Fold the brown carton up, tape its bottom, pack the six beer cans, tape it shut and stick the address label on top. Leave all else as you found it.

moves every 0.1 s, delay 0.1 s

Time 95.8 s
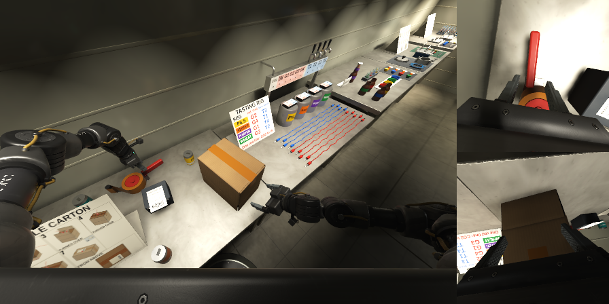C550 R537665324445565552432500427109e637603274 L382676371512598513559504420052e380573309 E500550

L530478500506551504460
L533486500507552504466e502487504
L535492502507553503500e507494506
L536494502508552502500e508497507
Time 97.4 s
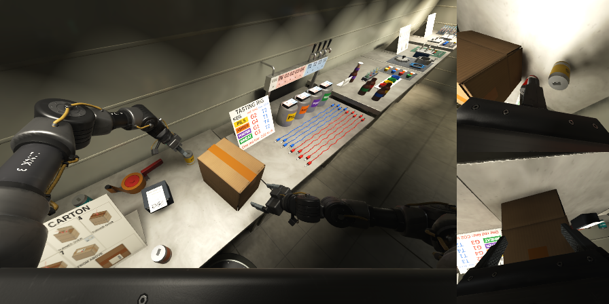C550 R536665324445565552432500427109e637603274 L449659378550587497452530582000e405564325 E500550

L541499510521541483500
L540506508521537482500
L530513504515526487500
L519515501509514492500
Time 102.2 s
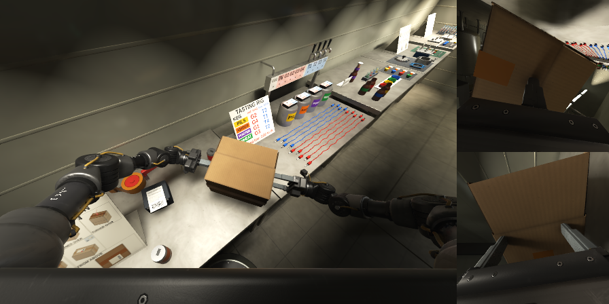C550 R549652335404499526508595531110e636599280 L484653355597512480520499598000e403599311 E500550

R495501501528497487500
R495501501528498487500
R495503501528499487500 L506501497
R496505502528500487500 L506504497
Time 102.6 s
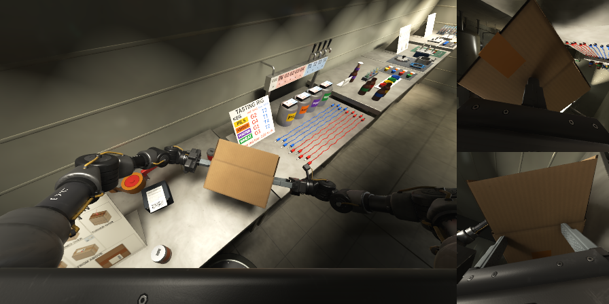C550 R549653335403503523518575564110e636596282 L484653356597512480520499598000e403599311 E500550

R496508502528500488500 L506507496
R495510502528500488500 L506509496
R495512502529501489500 L506512497
R495514502529502489500e492503508 L506514497
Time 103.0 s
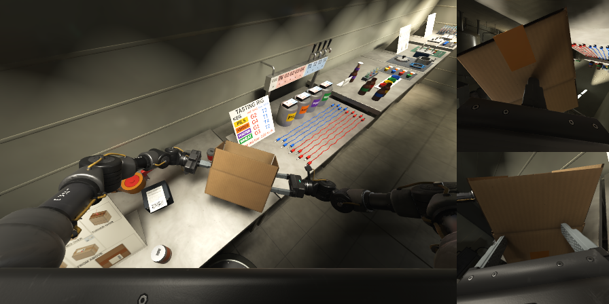C550 R549656335403510524526533591110e635594285 L484656355597512480520499598000e406602311 E500550

R495516502529502490500 L506516497
R495515502527501491500 L506517496
R494517496514501494500 L504518491499500501500
R492517491499502497500 L502518486500500503500
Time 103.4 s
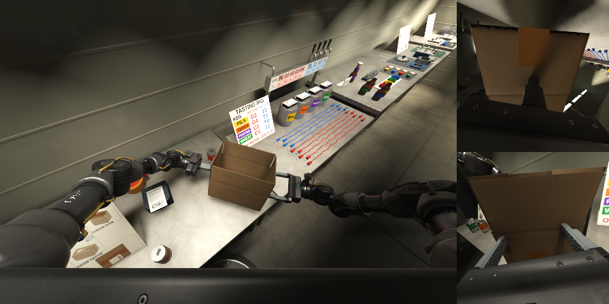C550 R549662335405512528528496596110e632597287 L484662355597512480520499598000e411606310 E500550

R491516487493502498500 L500516483500501504500
R492513488494501497500 L500514483500501504500
R495508494496502498500 L501509489
R496504499498503498500 L502505497500501502500
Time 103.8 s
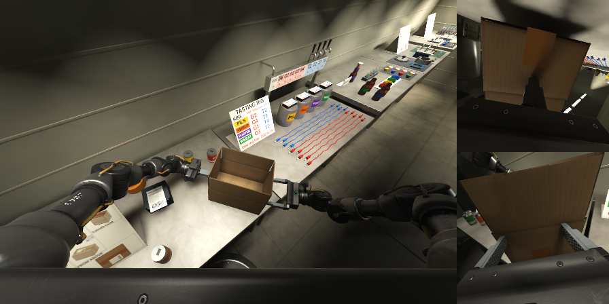C550 R547670329405518527528499596110e631599286 L482670350596517480520500598000e408607309 E500550

R491502498497508493500e508493496 L501502507502501509500
R485500494494514486500e513485495 L498501517504500518500
R477499490491519480500 L498499525505500525500
R473499488489522477500 L498500529506501530500
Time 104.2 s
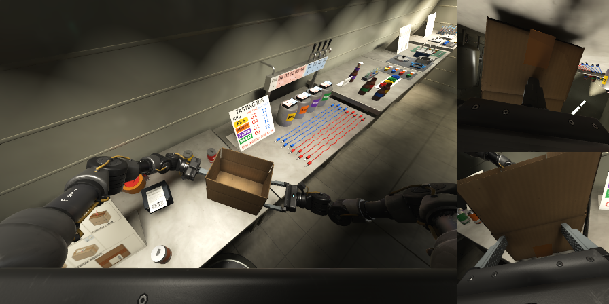C550 R545671327411529535537501593110e634596285 L481671354593530481520499598000e407601312 E500550

R470499487486522477500 L499500531506501531500
R469499489486521480500 L501501530505500529500
R470498492491518488500 L503501527503500518500
R474499494496515496500e472526510 L504501521501501507500
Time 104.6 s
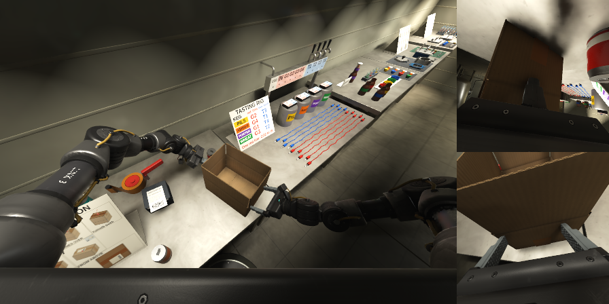C550 R534671322440562551564500577110e631595290 L479670367572568485520500598000e414582324 E500550

R486500495499509500500 L501501513
R497499494 L497501507500500500500
R506497492 L494498507
R509495491 L493495509
